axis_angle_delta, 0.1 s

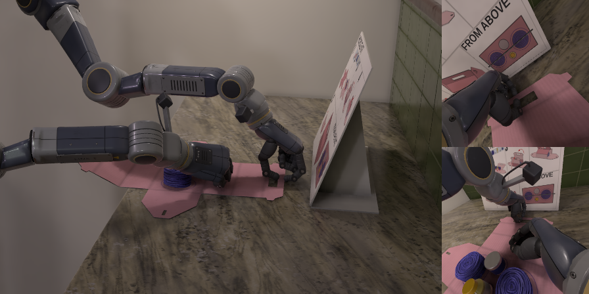R 585 78 942, -19 77 -61, 95 30 7, 0, tips 14 43 123, 22 52 126, 4 50 125, -12 50 121, -23 52 108. L 717 149 908, -1 0 -100, -97 -23 1, 2, tips 18 -33 107, 20 -57 108, 6 -44 65, -10 -41 58, -22 -41 53. Base. Camera 1079 -1264 1470, -32 89 -32, 94 35 4

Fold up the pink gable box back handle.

right position: -0.1 0.1 -0.3; rotation: 0.11 0.98 0.17 0.4; gripper: 0.0; thumb: 0.1 0.1 0.0; index: -0.1 -0.3 0.0; middle: 0.0 -0.1 -0.1; ring: 0.0 0.1 0.1; little: -0.4 0.1 0.1
left position: -0.1 -0.1 1.5; rotation: 0.23 -0.97 -0.01 2.1; gripper: 0.0; thumb: 0.1 -1.1 -0.7; index: 0.2 1.4 -0.8; middle: 0.0 0.0 -0.2; ring: 0.0 0.0 -0.2; little: 0.0 -0.1 -0.2
base: 0.0 0.0 0.0
